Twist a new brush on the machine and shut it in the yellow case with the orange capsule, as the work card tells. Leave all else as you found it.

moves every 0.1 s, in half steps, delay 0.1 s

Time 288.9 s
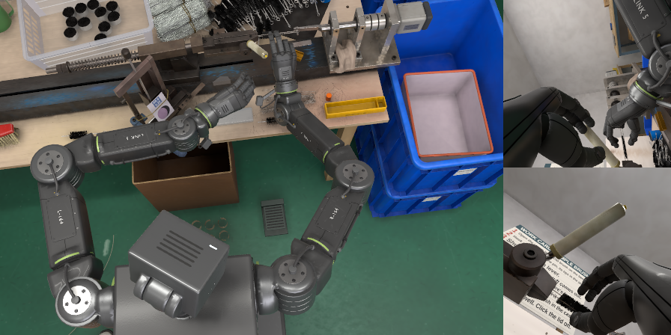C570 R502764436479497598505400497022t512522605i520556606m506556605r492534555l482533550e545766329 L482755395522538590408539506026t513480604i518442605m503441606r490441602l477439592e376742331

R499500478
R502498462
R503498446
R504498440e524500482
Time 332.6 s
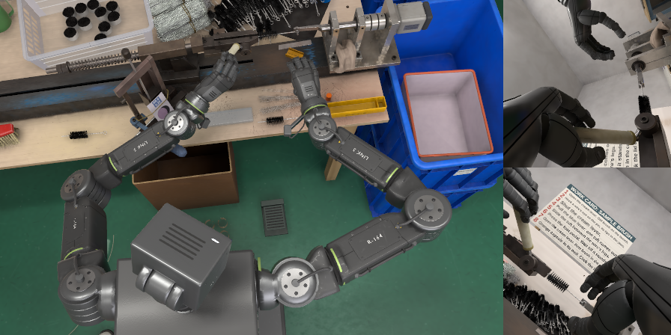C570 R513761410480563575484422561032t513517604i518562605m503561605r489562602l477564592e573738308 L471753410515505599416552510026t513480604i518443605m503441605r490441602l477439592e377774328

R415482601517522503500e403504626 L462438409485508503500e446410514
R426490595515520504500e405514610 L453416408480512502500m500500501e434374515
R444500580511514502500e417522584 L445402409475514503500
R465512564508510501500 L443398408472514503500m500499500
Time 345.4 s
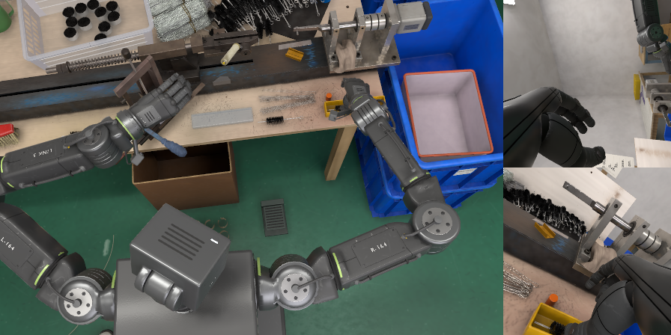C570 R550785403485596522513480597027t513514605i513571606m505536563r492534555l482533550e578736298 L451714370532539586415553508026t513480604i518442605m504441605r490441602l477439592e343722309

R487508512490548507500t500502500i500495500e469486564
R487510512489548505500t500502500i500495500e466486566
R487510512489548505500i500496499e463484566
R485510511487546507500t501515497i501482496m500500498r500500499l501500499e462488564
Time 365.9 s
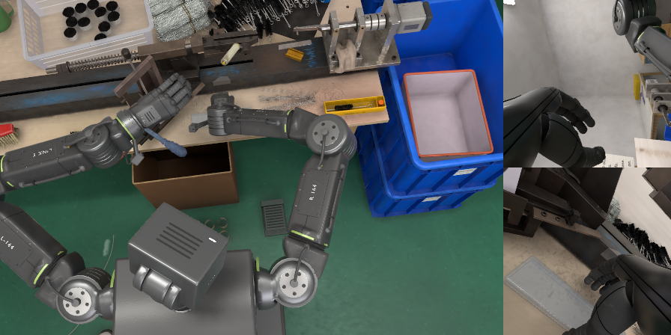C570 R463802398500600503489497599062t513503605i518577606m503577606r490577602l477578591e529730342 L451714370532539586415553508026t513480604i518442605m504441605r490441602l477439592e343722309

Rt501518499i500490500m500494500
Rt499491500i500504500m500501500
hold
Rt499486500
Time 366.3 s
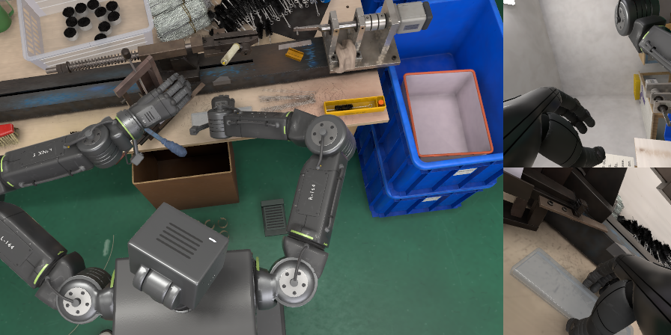C570 R463804398500600503489497599049t513511605i518572606m503574605r490577602l477577591e529731343 L451714370532539586415553508026t513480604i518442605m504441605r490441602l477439592e343722309

Rt500494499
hold
Rt501501500
hold
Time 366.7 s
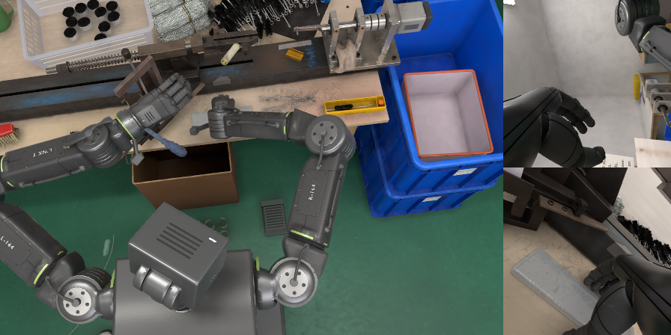C570 R463805398500600503489497599060t513503605i518576606m503575605r490577602l477577591e529731343 L451714370532539586415553508026t513480604i518442605m504441605r490441602l477439592e343722309

R498502494
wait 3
Rt500502500i500499500m500497500r500498500l500498501
Rt500504500i500497500m500495500r500495500l500495501
Rt500504500m500495500
Rt500504500i500497500m500495500r500495500l500495500
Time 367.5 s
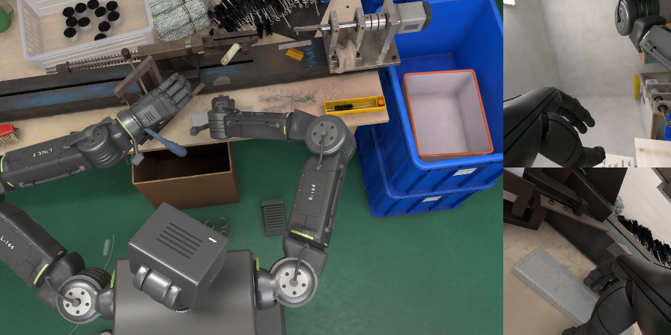C570 R463805398500600503489497599055t513506605i518574606m503572605r490573602l477573592e529731343 L451714370532539586415553508026t513480604i518442605m504441605r490441602l477439592e343722309

Rt500504500i500497500m500495500r500495500l500496500
Rt500504500i500497500m500495500r500495500l500496500
Rt500504500i500496500m500495500r500495500l500496500
Rt500504500i500496500m500495500r500495500l500496500
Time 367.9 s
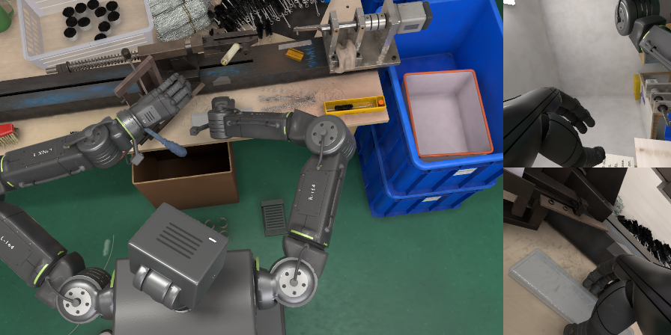C570 R463805398500600503489497599046t513510605i518570606m503567605r490568602l477568592e529731343 L451714370532539586415553508026t513480604i518442605m504441605r490441602l477439592e343722309

Rt500499500i500496500m499500500r500495500l500496500
Ri500495500m500501500r500498500l500496500
Ri500495500r500501500l500496500
Ri500494500r500501500l500496500
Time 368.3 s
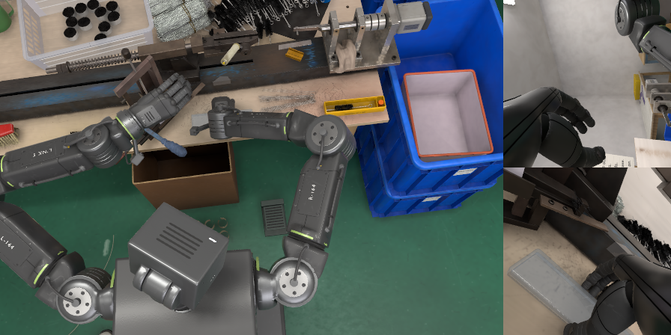C570 R463805398500600503489497599044t513509605i518565606m503566605r490564602l477563592e529731343 L451714370532539586415553508026t513480604i518442605m504441605r490441602l477439592e343722309

Rt499502500i500499500m500499500r500499500l500498500
Rt500509499i500497499m500498499
Rt500515498i500494498m500496499
Rt501517498i500492498m500496499r500497499
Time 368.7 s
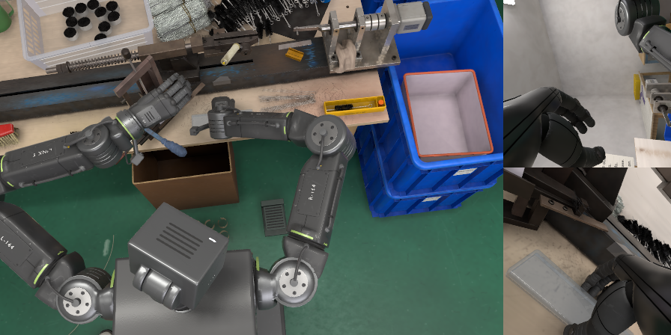C570 R463805398500600503489497599042t513510604i518564606m503565605r490564602l477560592e529731343 L451714370532539586415553508026t513480604i518442605m504441605r490441602l477439592e343722309

hold
Rt501516498i500490499m500495500l500499500
hold
hold
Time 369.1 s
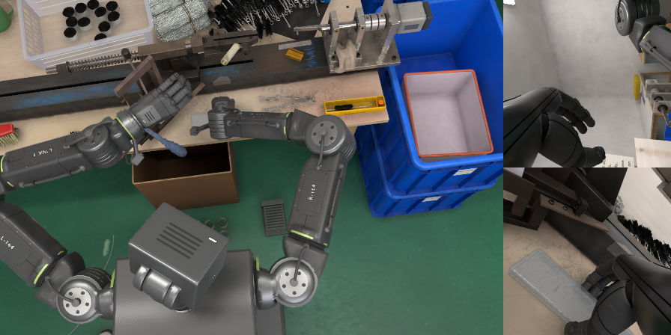C570 R463805398500600503489497599041t513511604i518564605m503564605r490564602l477560592e529731343 L451714370532539586415553508026t513480604i518442605m504441605r490441602l477439592e343722309

hold
R498486497
R498468497
R498444497
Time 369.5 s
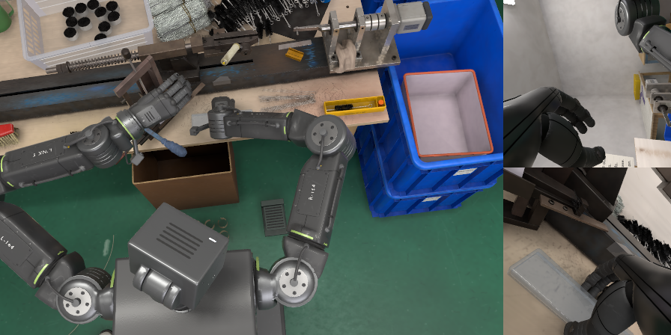C570 R463804398500600503489497599041t513511604i518564606m503564605r490564602l477560592e529730342 L451714370532539586415553508026t513480604i518442605m504441605r490441602l477439592e343722309

R502428496
R522428496e534474483
R549440497e551478475
R586462500e576490465
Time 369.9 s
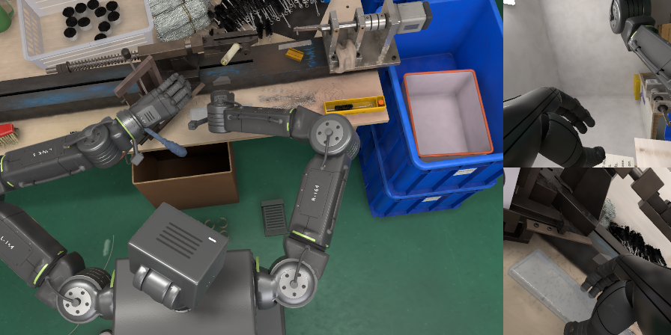C570 R465793398500600503489497599041t513511604i518564606m503564605r490564602l477560592e533724340 L451714370532539586415553508026t513480604i518442605m504441605r490441602l477439592e343722309

R614480502e592504456
R632492502e599514449
R639496501
R640500500499502498500
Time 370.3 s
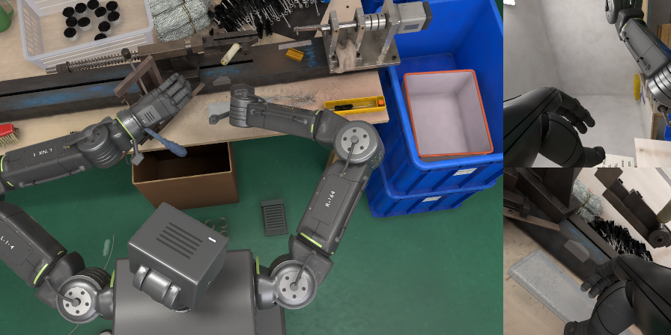C570 R484789399499600504489496599040t513511604i518564606m503564605r490564602l477560592e548723331 L452714370532539586415553508026t513480604i518442605m504441605r490441602l477439592e343722309

R639498501
R639500501e574526439
R639500501e566526441
R639500501e558526441
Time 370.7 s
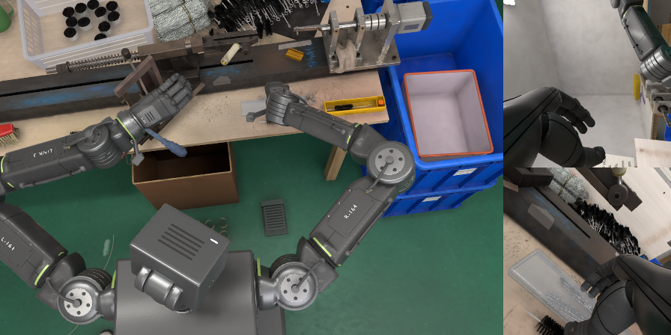C570 R507789400500600503490497599040t513511604i518564606m503564605r490564602l477560592e562726320 L451714370532539586415553508026t513480604i518442605m504441605r490441602l477439592e343722309

R640498500500502500500e551528444
R639498498e543528450
R639498498
R635502499
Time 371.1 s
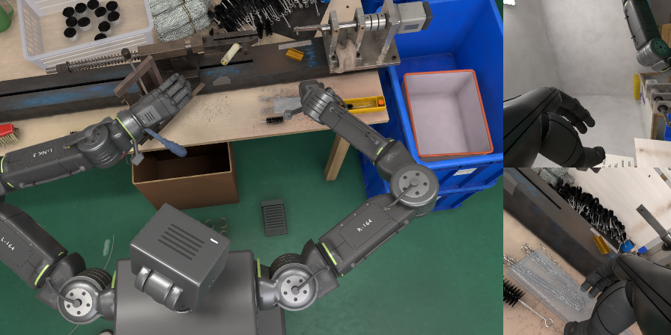C570 R530788401499600503490497599040t513511604i518564606m503564605r490564602l477560592e571729309 L451714370532539586415553508026t513480604i518442605m504441605r490441602l477439592e343722309

R630504500
R622508501
R610510502
R588510503
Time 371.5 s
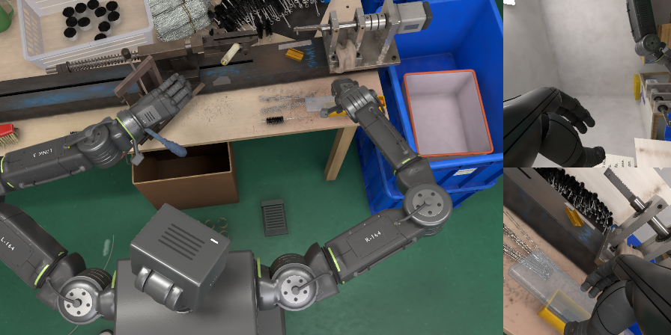C570 R551789402499600503490497599040t513511604i518564606m503564605r490564602l477560592e576733302 L451714370532539586415553508026t513480604i518442605m504441605r490441602l477439592e343722309

R566510499
R538506498
hold
hold
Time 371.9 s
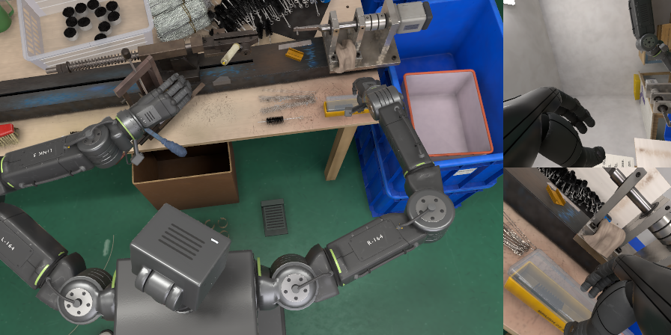C570 R562791403500600503490496599040t513511604i518564606m503564605r490564602l477560592e576735301 L451714370532539586415553508026t513480604i518442605m504441605r490441602l477439592e343722309

hold
Rt499516498i499490498m500495498r500498500
hold
R494500492
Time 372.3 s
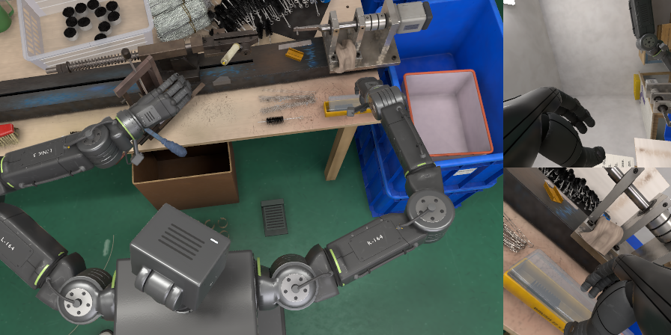C570 R563791403500600504491496599040t513511605i517563605m503563605r489563602l477560592e576735301 L451714370532539586415553508026t513480604i518442605m504441605r490441602l477439592e343722309

hold
R493504493501500502500
R489510495510498503500
R485516496516496506500
R483524497525494507500
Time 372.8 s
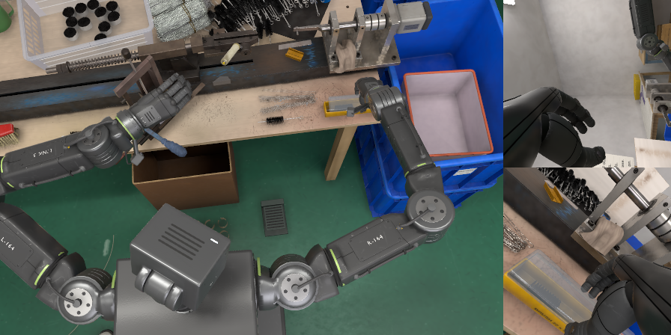C570 R562792403499600506490494599040t513510605i517563605m503563605r489563602l477560592e577736301 L451714370532539586415553508026t513480604i518442605m504441605r490441602l477439592e343722309

R485526496522496506500
R485528493516496506500
R485522493
R485516493
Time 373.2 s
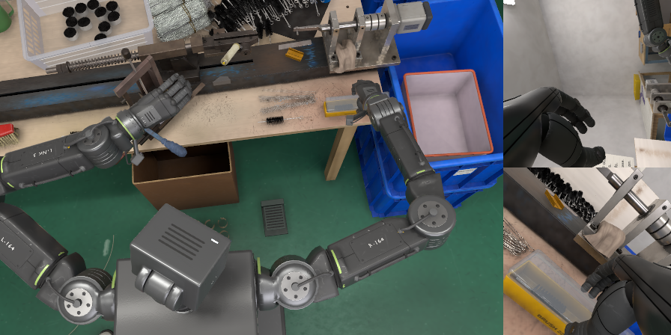C570 R561796404495598517488482598040t513510605i517563605m503563605r489563602l477560592e578738299 L451714370532539586415553508026t513480604i518442605m504441605r490441602l477439592e343722309

R483510497500500500500
R482504498
R482502498496500498500
R483502497490500497500e478496545
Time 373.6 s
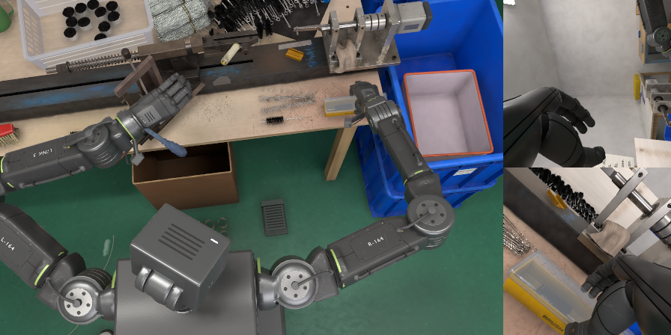C570 R560797405495598518488481598040t513510605i517563605m503563605r489563602l477560592e577738300 L451714370532539586415553508026t513480604i518442605m504441605r490441602l477439592e343722309

R488502497488500497500e476492549
R489502495485500496500
R491504494484500494500
R493504493484500494500t501517498i500491499m501496499
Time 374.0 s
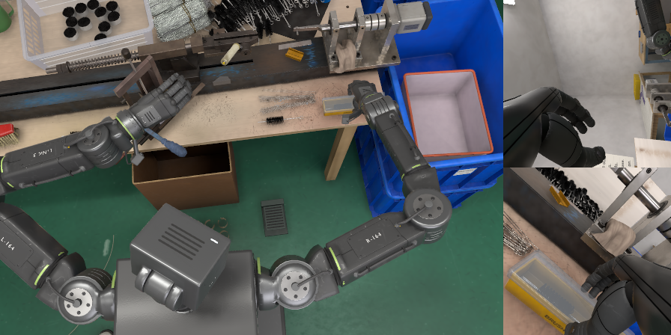C570 R559798406496599512488488599040t512510605i517563605m503563605r489563602l477560592e575736303 L451714370532539586415553508026t513480604i518442605m504441605r490441602l477439592e343722309

R493504493485500493500
R494502495488500497500
R494502492490500497500
hold
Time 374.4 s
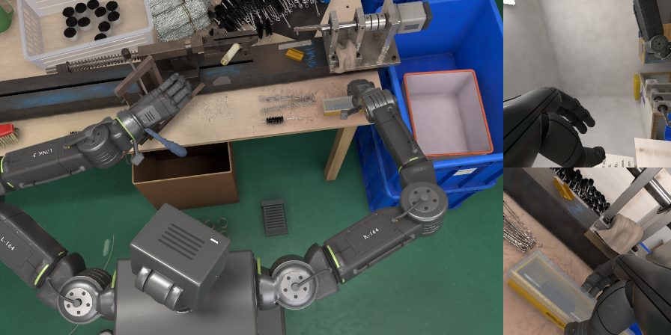C570 R559799406499600504488496599040t513511605i517563606m504564605r489563602l477560592e574735306 L451714370532539586415553508026t513480604i518442605m504441605r490441602l477439592e343722309

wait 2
R494498492
hold
R495498494
R495498494
hold
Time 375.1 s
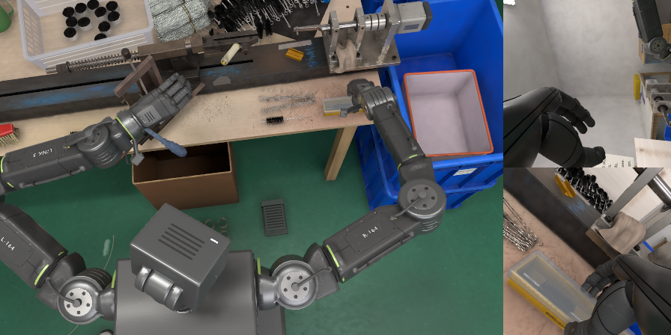C570 R559799406499600503488497599040t513511605i517563606m504564605r489563602l477560592e573735307 L451714370532539586415553508026t513480604i518442605m504441605r490441602l477439592e343722309

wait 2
Rt502526494i500486497m500493498r500497500
Rt503535490i500481495m500491497r501496500
R494500492t503535489r501495499
R494504492t503536489i499479494m500489497l500498500
R494508492
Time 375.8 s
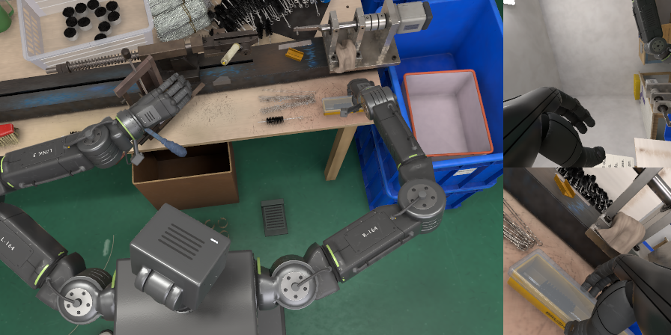C570 R559799406499600503488497599039t514512605i518563606m504563605r490563602l477560592e573735307 L451714370532539586415553508026t513480604i518442605m504441605r490441602l477439592e343722309

R493510490i499478494
R493512490
R493516490
R494518492
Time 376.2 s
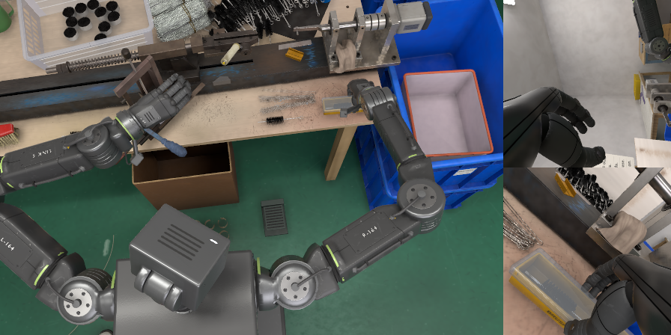C570 R559799406499600503488497599039t514512605i517563606m503563605r490563602l477558592e573735307 L451714370532539586415553508026t513480604i518442605m504441605r490441602l477439592e343722309

R494520492
hold
hold
hold
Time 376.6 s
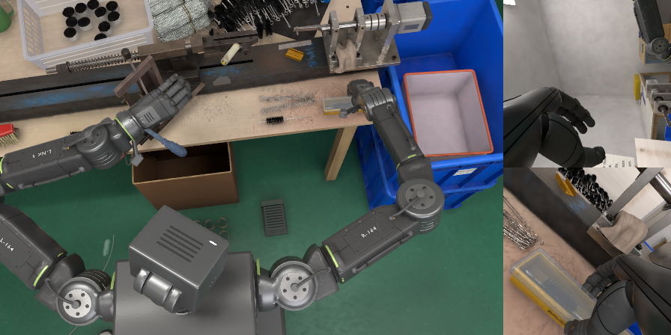C570 R559800407499600503488497599039t514512605i517563605m503563604r490563602l477558592e573736308 L451714370532539587415553508026t513480604i518442605m504441605r490441602l477439592e343722309

R496508491
R496500491t501536488i500479494r500496500
R496492491
R494484492
R493484490
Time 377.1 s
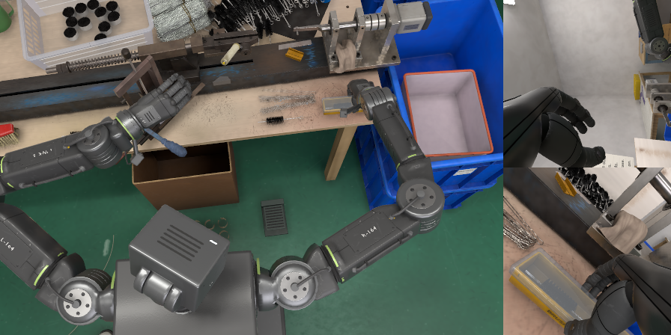C570 R559799407499600502488497599039t514512605i517563606m503563605r490563603l477558592e573735307 L451714370532539586415553508026t513480604i518442605m504441605r490441602l477439592e343722309

R493486490t502536488r500494499
hold
hold
hold
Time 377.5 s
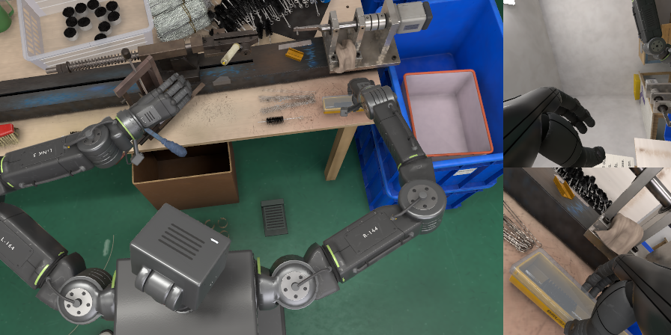C570 R559798406499600503488497599039t514512605i517563606m503563605r489562603l477558592e574735307 L451714370532539586415553508026t513480604i518442605m504441605r490441602l477439592e343722309

hold
R494506492
R493514490
R493514490
hold
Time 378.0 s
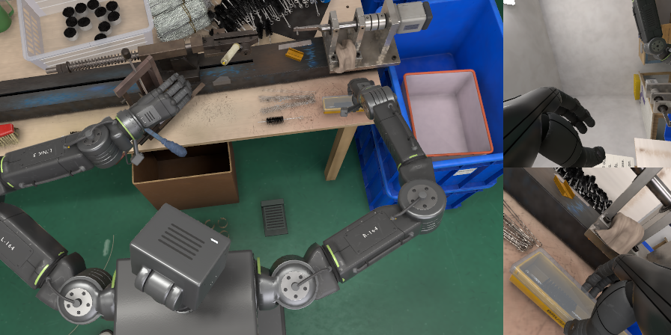C570 R559799406499600503488497599039t514512605i517563606m503563605r489562603l477558592e573736307 L451714370532539586415553508026t513480604i518442605m504441605r490441602l477439592e343722309

R494502492
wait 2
Rt501528493i500484496m500492498r501496499
Rt500510499i500494499m500497500r500499500
Rt500499500i500501500m500501500r500501500l500501500
Rt500499500i500501500m500501500r500501500l500502500
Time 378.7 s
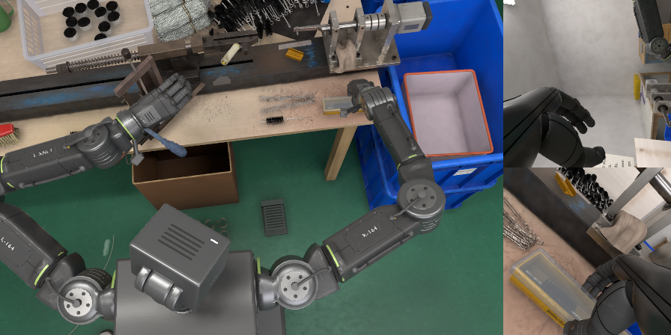C570 R559799406499600503488497599041t514510605i517564606m503564605r489563603l477558592e573736307 L451714370532539586415553508026t513480604i518442605m504441605r490441602l477439592e343722309

Rt500499500i500502500m500502500r500502500l500503500
Rt500499500i500502500m500502500r500503500l500503500
Rt500495499i500505500m500506500r500507500l500507500
Rt499491499i500510500m500511500r500511500l500516499
Rt499493500i501509500r500510500l500515499
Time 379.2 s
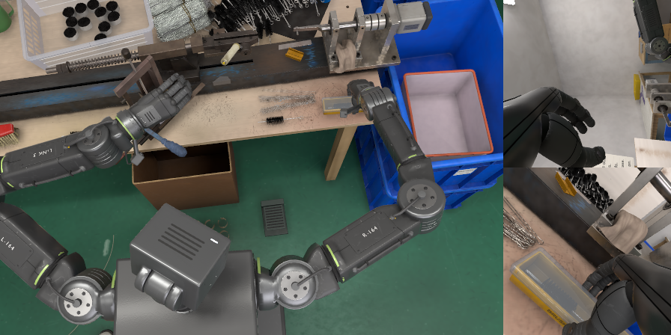C570 R559800406499600503488497599050t514507604i517569606m503568605r489568603l476564592e573736307 L451714370532539586415553508026t513480604i518442605m504441605r490441602l477439592e343722309

Rt499497500m500505500
Rt499501500
hold
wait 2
R494478492
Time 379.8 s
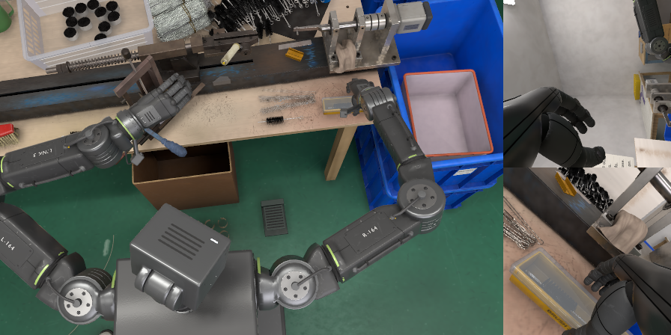C570 R559800406499600503488497599061t513503604i518576606m503576605r489576603l476577591e573736307 L451714370532539586415553508026t513480604i518442605m504441605r490441602l477439592e343722309

R493456490502500499500
R491440477512502499500
R486436463522504499500
R484444450533506501500
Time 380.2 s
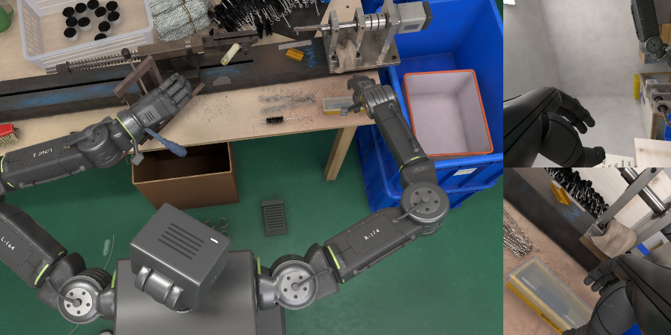C570 R559792405500600508489492599061t513503604i518576606m503576605r489577603l476577591e576735302 L451714370532539586415553508026t513480604i518442605m504441605r490441602l477439592e343722309

R482452444541508502500
R482458441546510502500
R481462440547510503500
R480462438547508503500
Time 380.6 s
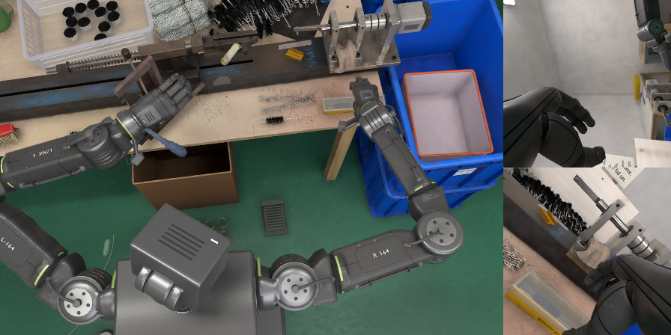C570 R557784398501595532494468595061t513503604i518576606m503575605r489577603l476577591e581740287 L451714370532539586415553508026t513480604i518442605m504441605r490441602l477439592e343722309

R480464438547508503500
R477464438548508502500
R478464439548508502500
R478464439548508502500
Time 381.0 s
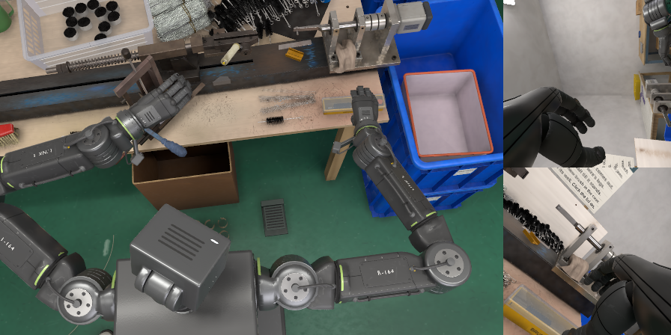C570 R555777389503583556500444583061t513503604i518576606m503575605r489577603l476577591e583745273 L451714370532539586415553508026t513480604i518442605m504441605r490441602l477439592e343722309

R480464441547506503500e496536454
R483468448541506502500e496532464
R484474460532504504500e496524481
R489484474521502502500
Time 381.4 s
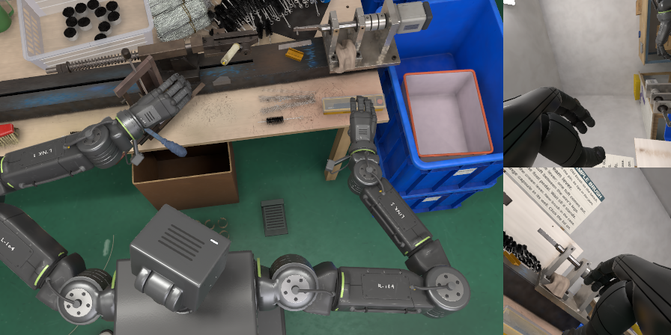C570 R553771381505568574503426567061t513503604i518576606m503575605r489577603l476577591e582751263 L451714370532539586415553508026t513480604i518442605m504441605r490441602l477439592e343722309

hold
hold
R496498495
hold
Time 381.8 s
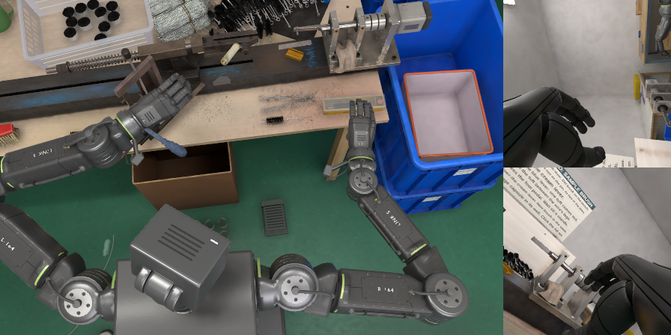C570 R552771380504564577504423564061t513503604i518576606m503575605r489577603l476577591e582752262 L451714370532539586415553508026t513480604i518442605m504441605r490441602l477439592e343722309

hold
hold
hold
hold
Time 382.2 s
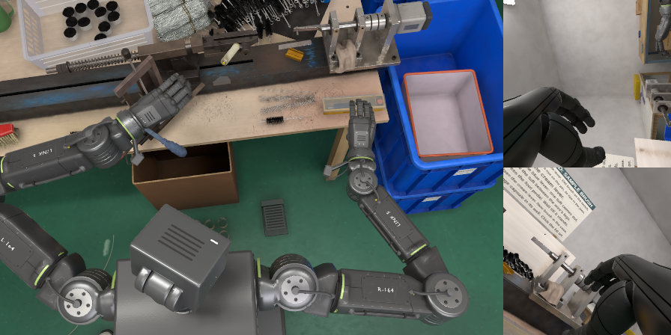C570 R552771380504564577504423564061t513503604i518576606m503575605r489577603l476577591e582752262 L451714370532539586415553508026t513480604i518442605m504441605r490441602l477439592e343722309

R496498495
hold
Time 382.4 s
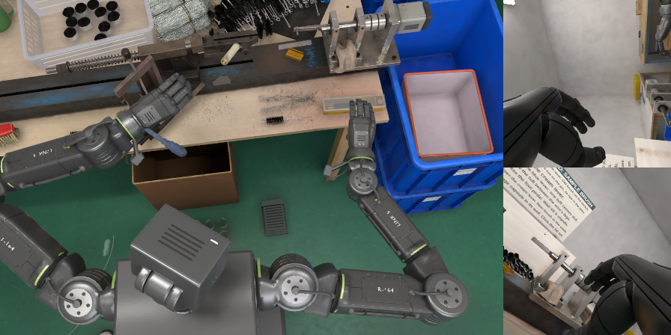C570 R552771380504564577504423564061t513503604i518576606m503575605r489577603l476577591e582752262 L451714370532539586415553508026t513480604i518442605m504441605r490441602l477439592e343722309

hold
hold
hold
hold
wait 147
done
